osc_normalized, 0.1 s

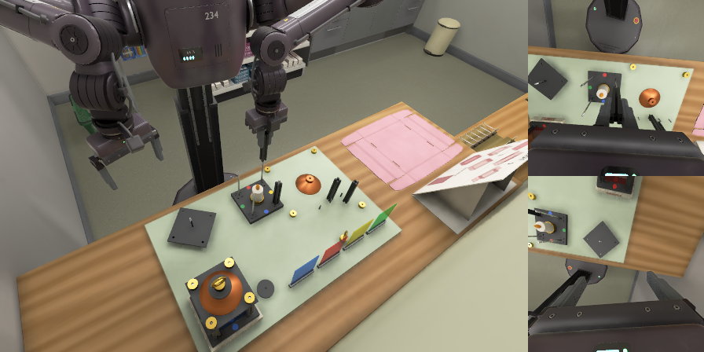R 403 -248 322, 0 0 -100, 41 -91 0, 110. L 355 102 242, -1 0 -100, -15 99 0, 16. Base. Camera 880 -174 818, -55 30 -78, 41 91 6

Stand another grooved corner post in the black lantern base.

[0.000, 0.000, 0.000, 0.000, 0.000, 0.000, -1.00, 0.001, 0.004, -0.012, -0.004, -0.009, 0.000, 0.81, 0.000, 0.000, 0.000]
